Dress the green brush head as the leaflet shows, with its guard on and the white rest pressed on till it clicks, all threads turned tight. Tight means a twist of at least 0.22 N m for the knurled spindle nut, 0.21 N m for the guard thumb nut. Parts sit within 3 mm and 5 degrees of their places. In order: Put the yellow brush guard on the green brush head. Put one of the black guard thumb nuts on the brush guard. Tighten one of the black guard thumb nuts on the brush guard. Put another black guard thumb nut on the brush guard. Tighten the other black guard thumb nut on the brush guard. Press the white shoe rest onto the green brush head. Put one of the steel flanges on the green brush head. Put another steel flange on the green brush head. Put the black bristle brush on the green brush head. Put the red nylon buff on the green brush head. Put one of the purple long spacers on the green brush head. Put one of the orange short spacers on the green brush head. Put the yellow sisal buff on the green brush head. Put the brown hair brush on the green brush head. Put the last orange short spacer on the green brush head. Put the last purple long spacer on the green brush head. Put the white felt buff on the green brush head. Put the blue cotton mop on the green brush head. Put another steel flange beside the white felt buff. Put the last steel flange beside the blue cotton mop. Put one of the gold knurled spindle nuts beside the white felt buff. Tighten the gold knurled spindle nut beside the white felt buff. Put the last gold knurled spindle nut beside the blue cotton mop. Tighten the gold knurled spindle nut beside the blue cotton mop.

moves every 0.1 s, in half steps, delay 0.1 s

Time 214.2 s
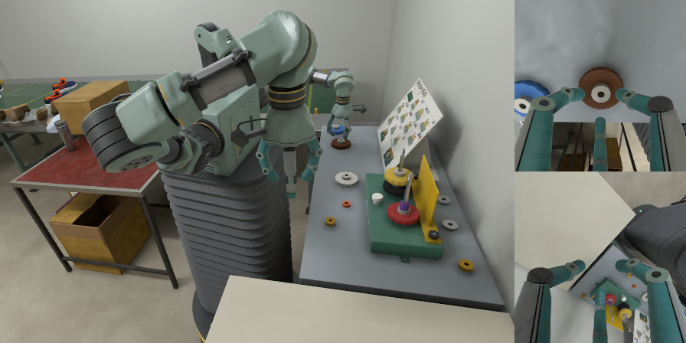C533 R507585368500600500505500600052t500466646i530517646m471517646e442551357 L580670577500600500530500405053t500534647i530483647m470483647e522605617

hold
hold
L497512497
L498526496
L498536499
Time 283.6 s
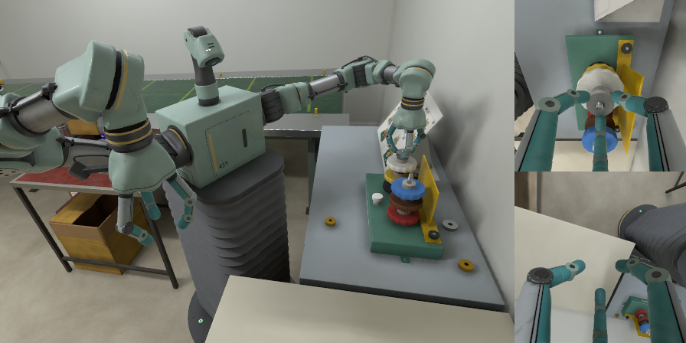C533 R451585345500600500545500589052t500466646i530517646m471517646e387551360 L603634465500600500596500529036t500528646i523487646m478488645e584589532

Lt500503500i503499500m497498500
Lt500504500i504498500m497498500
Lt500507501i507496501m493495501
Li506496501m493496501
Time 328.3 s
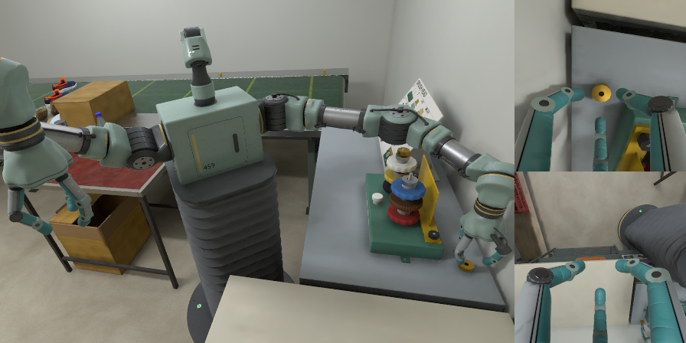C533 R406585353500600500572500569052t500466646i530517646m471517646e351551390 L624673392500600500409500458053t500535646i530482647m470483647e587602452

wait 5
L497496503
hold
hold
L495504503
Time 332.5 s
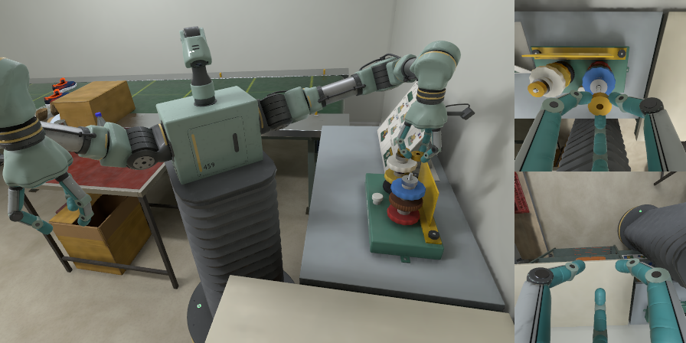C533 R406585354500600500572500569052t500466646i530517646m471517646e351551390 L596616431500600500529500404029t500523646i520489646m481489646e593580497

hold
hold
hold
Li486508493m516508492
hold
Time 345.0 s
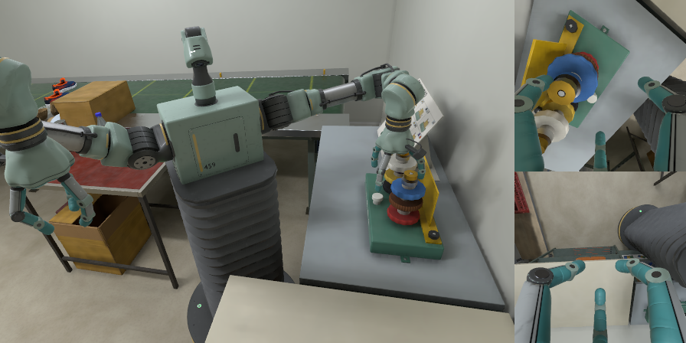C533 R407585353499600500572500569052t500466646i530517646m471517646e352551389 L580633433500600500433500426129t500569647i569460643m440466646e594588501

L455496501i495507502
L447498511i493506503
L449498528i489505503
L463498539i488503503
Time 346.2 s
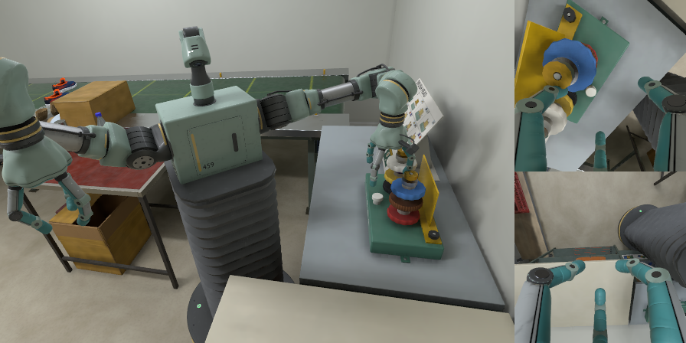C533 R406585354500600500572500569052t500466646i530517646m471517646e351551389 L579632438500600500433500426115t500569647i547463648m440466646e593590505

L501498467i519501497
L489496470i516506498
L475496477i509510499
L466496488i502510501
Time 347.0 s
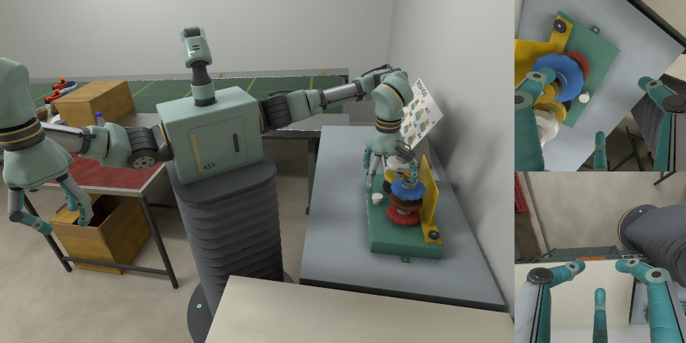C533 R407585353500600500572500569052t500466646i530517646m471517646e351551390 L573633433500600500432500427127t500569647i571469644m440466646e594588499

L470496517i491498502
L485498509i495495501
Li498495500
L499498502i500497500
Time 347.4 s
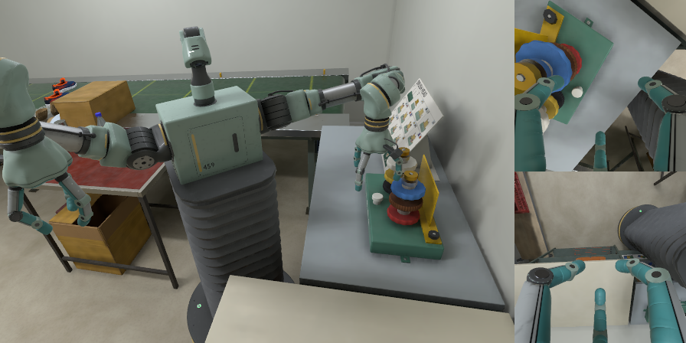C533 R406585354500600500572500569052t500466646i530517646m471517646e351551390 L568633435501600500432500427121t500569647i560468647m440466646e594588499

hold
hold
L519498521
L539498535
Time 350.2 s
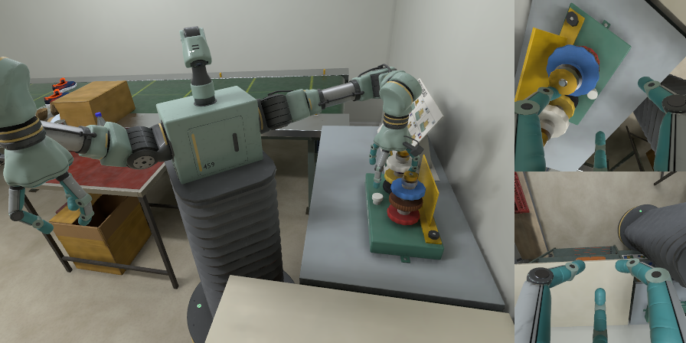C533 R407585354500600500572500569052t500466646i530517646m471517646e352551389 L581633436500600500433500426122t500569647i553455646m440466646e593589504

L475496477i511509499
L464494484t500494499i503510501m504502500
L446490489t500487499i496507503m511506500
L432484491t500490500i492505504m511506500
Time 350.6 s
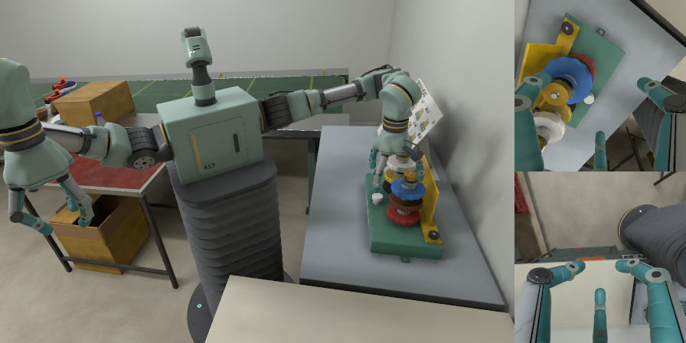C533 R407585353500600500572500569052t500466646i530517646m471517646e351551390 L578633432500600500432500426127t500565647i573460643m442467646e594588499

L441476496i490503504m511506500
L466474498m511506500
L489480501499500502500i498500501m511506500
Lt500498499m510506500
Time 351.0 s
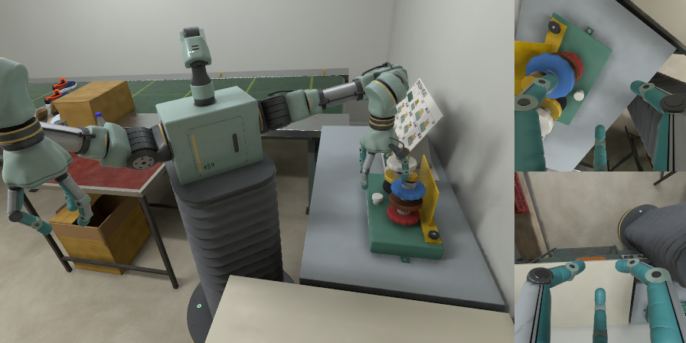C533 R406585354500600500572500569052t500466646i530517646m471517646e351551390 L569629430501600500432500427105t500557647i565463646m457475646e594585495

Lt500496500m510506500
Lt500494500m510506500
L499496502t500493500m504503500
Lt500494500m504503500
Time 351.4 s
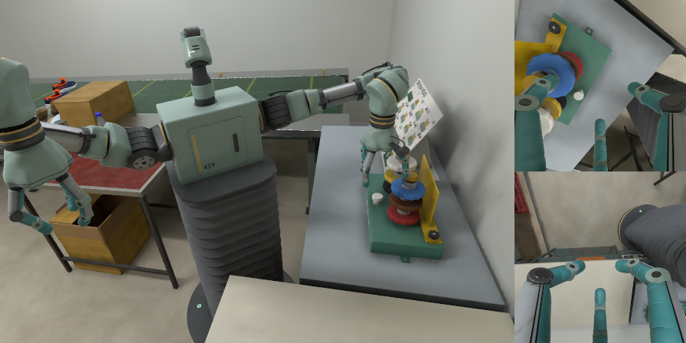C533 R407585353500600500572500569052t500466646i530517646m471517646e351551390 L569629431500600499432499427093t500552647i564463647m468482647e594585495

L502490501500492500500t500495500m504502500e497486495
L506482502500480500500t500492500e497486497
L514480501500462500500t500489500
L522482502500446500500t500488500
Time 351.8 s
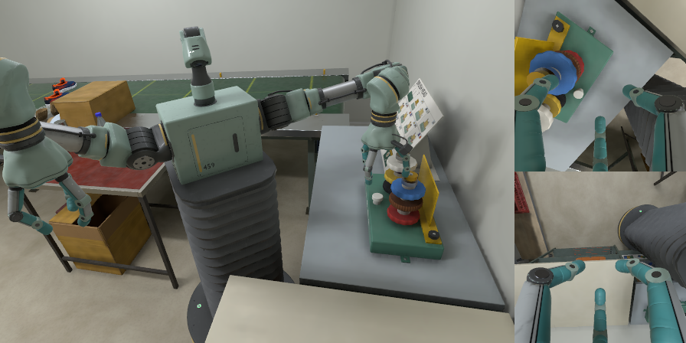C533 R406585353500600500572500569052t500466646i530517646m471517646e351551390 L570627430500600500437500422084t500544647i564463647m472484647e593584495

L527486502500434500500t500498500i498501501m502501500
L530488504500426500500t500497499i489506502m507504498
L532488503500422500500t500495500i495503500m499500500
L532486503500422500500t500495500i492505499m498499500
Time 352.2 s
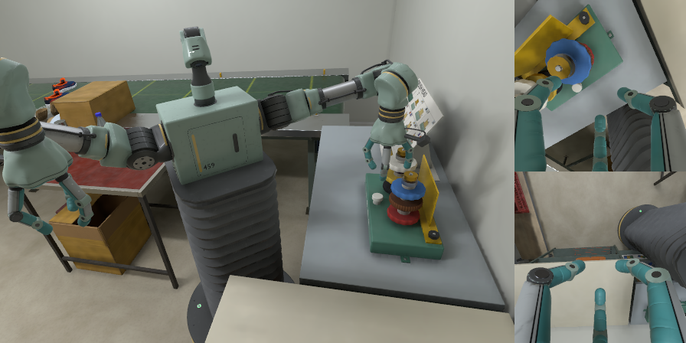C533 R406585353500600500572500569052t500466646i530517646m471517646e351551390 L575625431500600500473500404072t500536646i559466648m476486646e593584496

L532486503500422500500i493504499
L532488503500422500500t500499500i492505499
L532488503500422500500i490505499
L532490503501422498500i490506500
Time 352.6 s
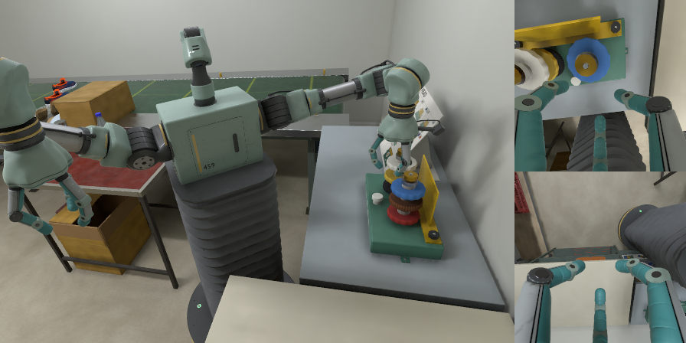C533 R407585354500600500572500569052t500466646i530517646m471517646e351551390 L581623431499600499521500402064t500532646i550471647m473484646e593585497

L532492503501422498500i489506500
L532498503500422500500i489506500
L533506504500422500500i490506500
L534514502500422500500i490506500
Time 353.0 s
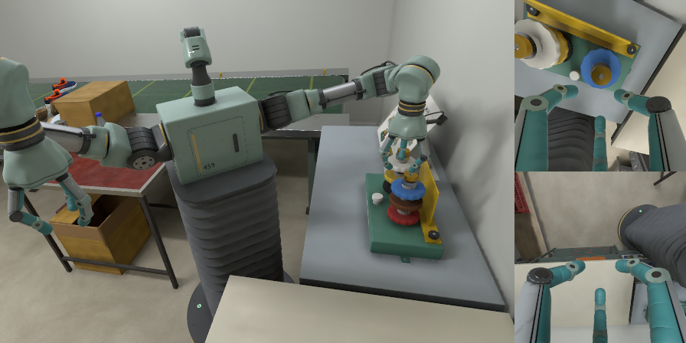C533 R407585353500600500572500569052t500466646i530517646m471517646e351551390 L587622431500600500564500423055t500532646i537478646m473484646e594586497

L533522504500426500500t500497499i498502499m503502499
L532530503500432500500t500491498i493504498m511506497
L523538503500448500500t500495500i496502500m504502500
L514546501500464500500t500491501i491505501m507504501
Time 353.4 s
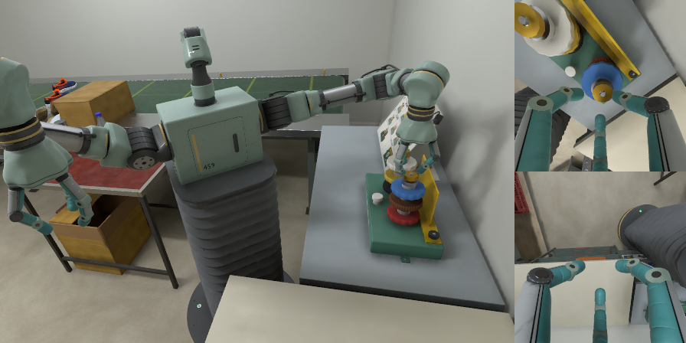C533 R407585354500600500572500569052t500466646i530517646m471517646e351551390 L593627431499600500591500459041t500526645i530483645m478487645e594589499

L506536502498486499500t500498501i492505501m501501502
L502518501498504499500t500501501i491505501m502502501
L497504503498540499500t500497499i498501499m502502499
L499498502501574498500t500491496i493504496m510506495
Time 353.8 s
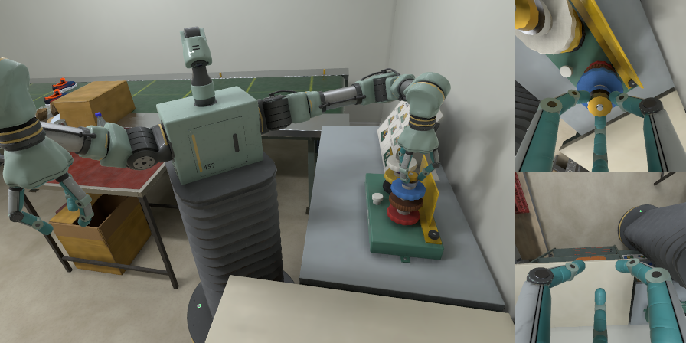C533 R407585354500600500572500569052t500466646i530517646m471517646e351551390 L595633431500600499594500465032t500524647i522487647m480489647e594592500

L499498502501598498500t500488495i490507494m514507493
L497498500500608500500t500488495i490506495m515506493
L496496502500610500500t500490496i492505496e498486499
L496496502498612499500t500488495i490507495m516507492
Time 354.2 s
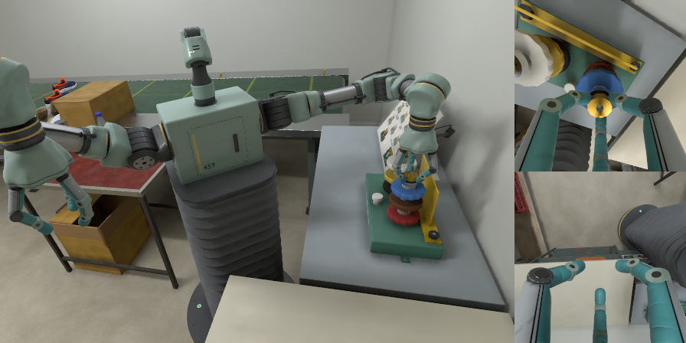C533 R407585353500600500572500569052t500466646i530517646m471517646e351551390 L595633431500600500560500420029t500522646i520488645m480490646e594591500

L496496502500612500500t500487494i489508494m518507491
L497496503500612500500t500485494i487510493m520508490
L500496503500610500500i489513493m520504491
L500496503498610499500i490516493m521501492
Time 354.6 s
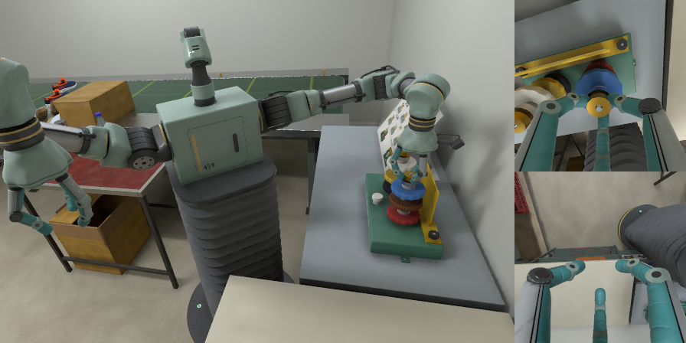C533 R406585353500600500572500569052t500466646i530517646m471517646e351551390 L594633431500600500496500400027t500521645i517484645m480495645e594589500

L500496503498590499500i491518493m522499492
L500496503498566499500
L502496501500536500500i492521492m523496491
hold
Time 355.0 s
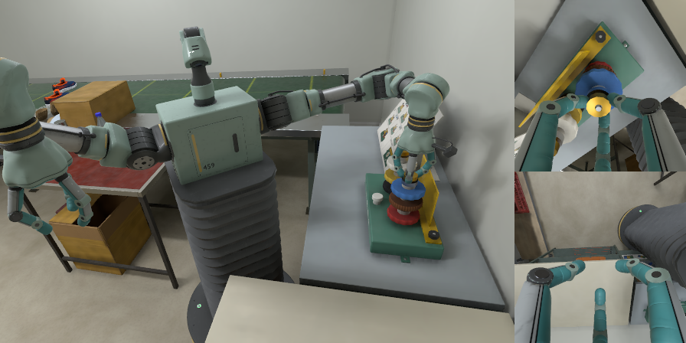C533 R406585354500600500572500569052t500466646i530517646m471517646e351551390 L594633431500600500448500414027t500520646i517482645m480496645e594589501

Li493523492m523494491
Li494523492m523493491
Li495524493
L502496501498506499500
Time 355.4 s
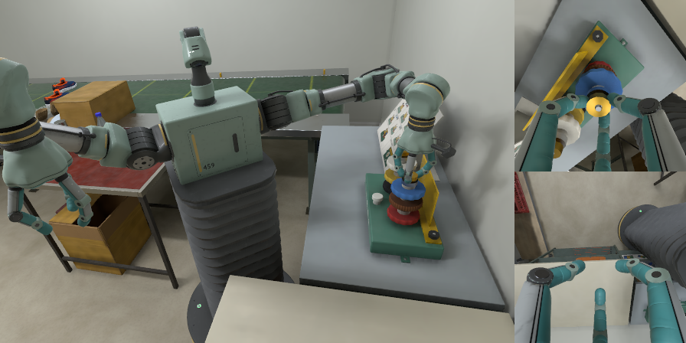C533 R406585353500600500572500569052t500466646i530517646m471517646e351551390 L594633431499600500446500416027t500520646i517483645m480496645e594589500

L502496501498532499500
L502496501498566499500
L503496500498592499500
L503496500498604499500
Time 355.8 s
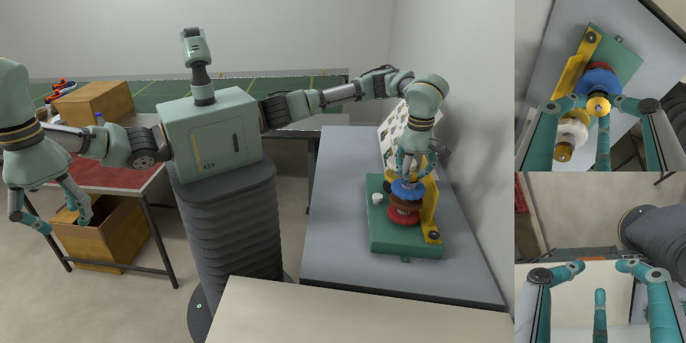C533 R406585354500600500572500569052t500466646i530517646m471517646e351551390 L594633431500600500428499430027t500520646i518483645m480496645e594589501

L503496500498608499500
L503496500500606497500
L503496500500590497500e498486496
L504494495498566499500t499488494i495527492m521487494
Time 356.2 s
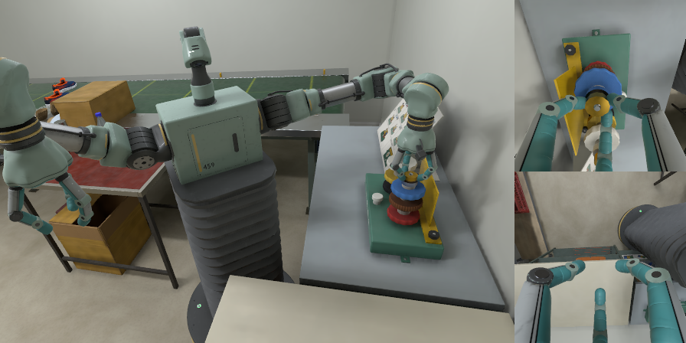C533 R406585354500600500572500569052t500466646i530517646m471517646e351551390 L594633432500600500401500485026t500519645i517480645m482501644e593588501

L504494493500538500500
hold
hold
L502494494
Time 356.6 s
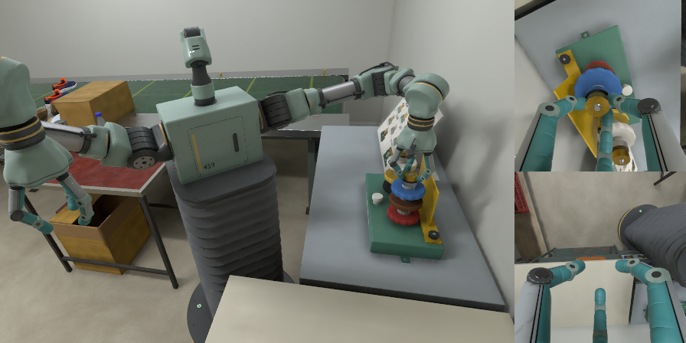C533 R407585354500600500572500569052t500466646i530517646m471517646e352551389 L594633432499600500400499505026t500519645i516478645m482503643e593587501

hold
Lt499489495i493522493m516492495
L501492493498500499500t500496498i496508498m506497498
L501488493498496499500t500501500i501500500m500499500
L501476496498494499500t500502500i503500500m499498500
L498460496t500499500i502501501m501498500
L479446503t500500499i502500500m502498499
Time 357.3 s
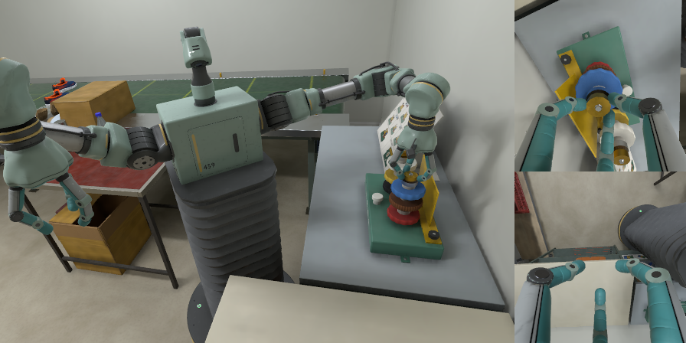C533 R407585353500600500572500569052t500466646i530517646m471517646e352551390 L594632432499600500400499504032t500522646i516477644m478504644e593587501

L454436511t500504500i505498501m499495500
L427432520t500515501i515497501m488485502
L410430524t500520501i520497502m483481503
L404434525i515500501m487483502
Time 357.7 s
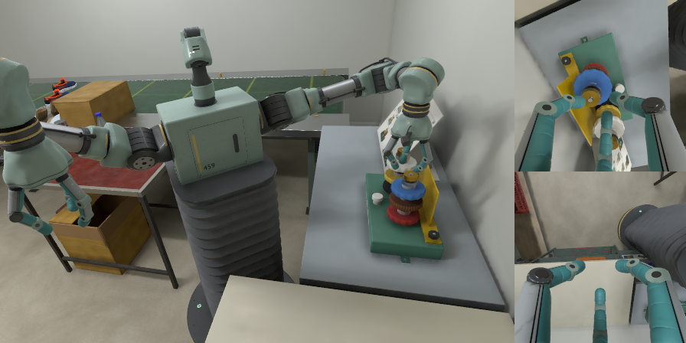C533 R407585353500600500572500569052t500466646i530517646m471517646e351551390 L588623433500600499400500503039t500527646i522477645m476497644e593583501

L410438524i508502500
L424450520m497495500
L440460516t500501500m499497500
L463476511i501501500
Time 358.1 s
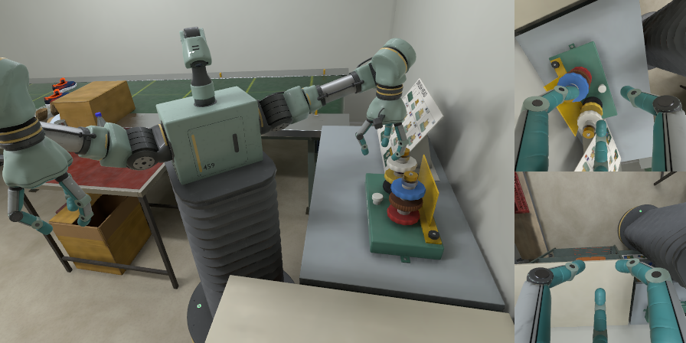C533 R406585354500600500572500569052t500466646i530517646m471517646e351551390 L572612436500600499400500503068t500542646i536478646m464481646e592578500

hold
hold
hold
hold
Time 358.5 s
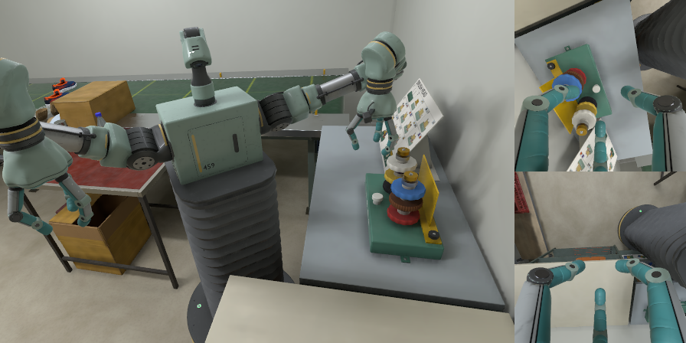C533 R406585353500600500572500569052t500466646i530517646m471517646e351551390 L568609438500600499400500503069t500543646i537479646m463479646e591576499

hold
hold
hold
hold
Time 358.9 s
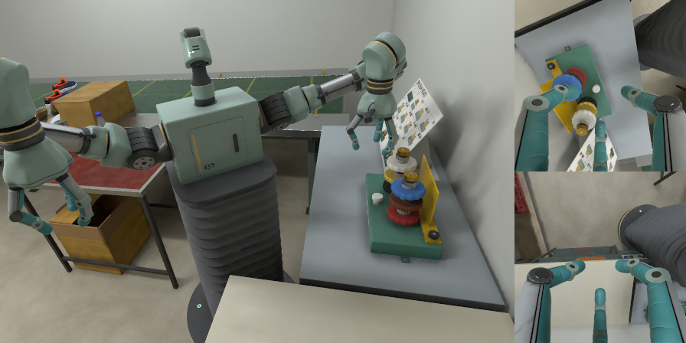C533 R406585353500600500572500569052t500466646i530517646m471517646e351551390 L568609438500600499400500503069t500543646i537479646m463479646e591576499

hold
hold
hold
hold
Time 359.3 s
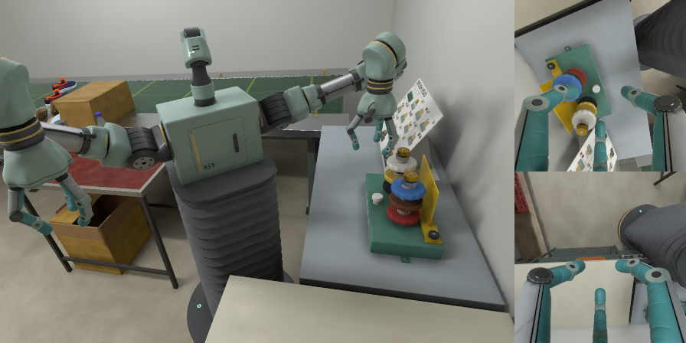C533 R406585354500600500572500569052t500466646i530517646m471517646e351551390 L568609438500600499400500503069t500543646i537479646m463479646e591576499

done
